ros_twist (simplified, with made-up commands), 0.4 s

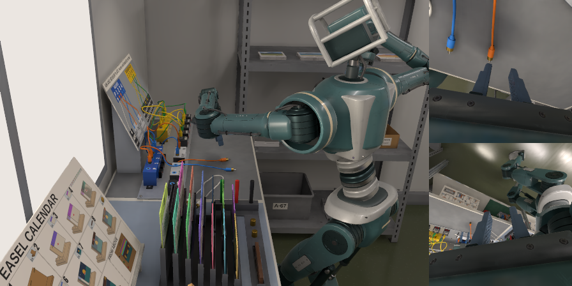R 188 -329 351, 3 28 -96, -100 3 -3, 32. L 544 48 90, -6 -24 -97, 87 -49 6, 32. Base. Camera -564 1226 807, 63 -66 -41, -71 -70 2

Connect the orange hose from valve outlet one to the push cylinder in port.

right_twist: {linear: {x: 0.000, y: 0.000, z: 0.000}, angular: {x: 0.00, y: 0.00, z: 0.00}}
right_gripper: {position: 0.032}
left_twist: {linear: {x: -0.004, y: -0.011, z: -0.054}, angular: {x: -0.35, y: 0.37, z: 0.04}}
left_gripper: {position: 0.032}
cmd_vel: {linear: {x: 0.000, y: 0.000}, angular: {z: 0.000}}
